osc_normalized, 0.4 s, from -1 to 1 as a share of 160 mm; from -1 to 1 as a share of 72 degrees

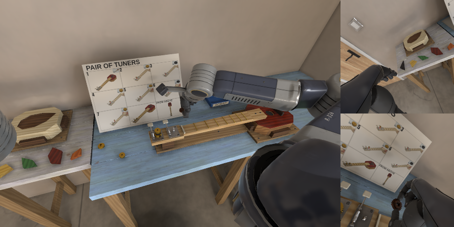R 467 -333 948, 0 0 -100, 90 -44 0, 12, tips 18 28 106, 18 66 107, 6 45 63, -10 42 56, -22 42 51. L 424 389 1067, 0 0 -100, -100 0 0, 96, tips 15 12 123, 21 -106 124, 4 -106 125, -13 -107 122, -28 -104 102. Base. Camera 103 -44 1372, 62 -39 -68, -53 -85 0

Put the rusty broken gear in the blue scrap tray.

[0.191, -0.561, 0.003, -0.001, 0.002, -0.155, 1.00, 0.000, 0.000, 0.000, 0.000, 0.000, 0.000, 0.000, 0.000, 0.000, 0.000, 0.000, 0.000, 0.000, 0.000, 0.000, 0.000, 0.000, 0.000, 0.000, 0.000, 0.000, -1.00, 0.000, 0.000, 0.000, 0.000, 0.000, 0.000, 0.000, 0.000, 0.000, 0.000, 0.000, 0.000, 0.000, 0.000, 0.000, 0.000, 0.000, 0.000]
